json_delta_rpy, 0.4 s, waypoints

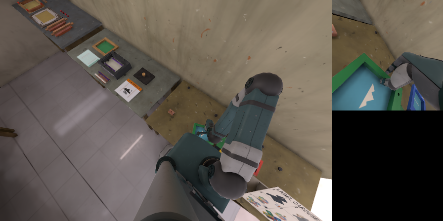R 339 104 985, 2 -7 -100, 92 40 -1, 4, tips 15 33 124, 16 60 125, 7 44 63. Base. Camera -18 210 1853, 27 24 -93, 66 -75 0

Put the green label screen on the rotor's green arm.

{"arm": {"position": {"x": 71.1, "y": -105.4, "z": -8.6}, "rotation": {"roll": 0.1, "pitch": 0.6, "yaw": -20.5}, "grip": 0.00, "thumb": {"thumb_x": 3.1, "thumb_y": 25.6, "thumb_z": -10.4}, "index": {"index_x": 4.3, "index_y": -24.9, "index_z": -10.9}, "middle": {"middle_x": -0.1, "middle_y": 0.0, "middle_z": -0.1}}}
